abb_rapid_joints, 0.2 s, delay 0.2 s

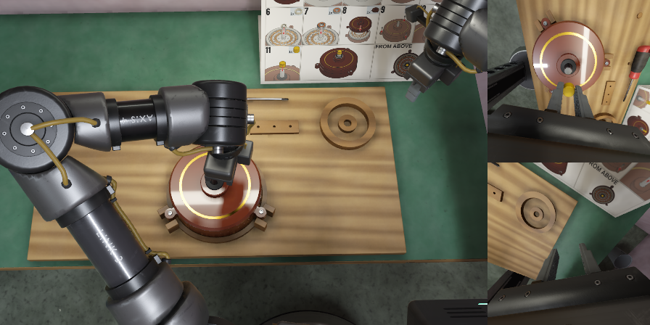R joints 118 -4 -125 61 -71 42 -77, 619 -64 178, 0 0 -100, 77 -64 0, 40. L joints 131 43 -118 131 -71 22 80, 411 284 166, 0 -1 -100, 100 -9 0, 21. Torso joints 696. Base. Camera 66 209 1088, 36 5 -93, 12 -99 0
T_ROB_R: MoveAbsJ [117.6,-4.3,-124.7,60.8,-71.3,41.9,-77.1], vmax, fine, tool0;
T_ROB_R: g_MoveTo 39.9;
T_ROB_L: MoveAbsJ [130.6,42.7,-118.4,130.9,-71.0,22.4,79.6], vmax, fine, tool0;
T_ROB_L: g_MoveTo 20.6;
Set_torso [695.7];
Set_base [0.0,0.0,0.0];

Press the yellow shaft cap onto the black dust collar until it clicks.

T_ROB_R: MoveAbsJ [117.6,-4.2,-124.6,61.0,-71.3,41.7,-77.0], vmax, fine, tool0;
T_ROB_L: MoveAbsJ [131.7,46.6,-120.5,131.6,-72.6,21.7,75.6], vmax, fine, tool0;
T_ROB_L: g_MoveTo 0.5;
